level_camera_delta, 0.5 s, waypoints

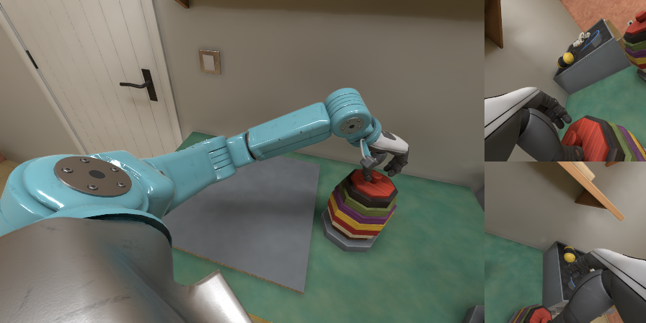R 444 98 136, 0 100 0, 80 0 60, 96, tips 15 -12 123, 21 106 124, 4 106 125. L 328 372 380, 19 98 5, -96 19 -22, 41, tips 15 -19 124, 21 -73 125, 3 -76 125. Base. Camera 618, 0 66 75, 100 0 0

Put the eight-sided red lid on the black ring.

R500500500 L436449487500500500509t500505500i500494500m501496500 B500500500
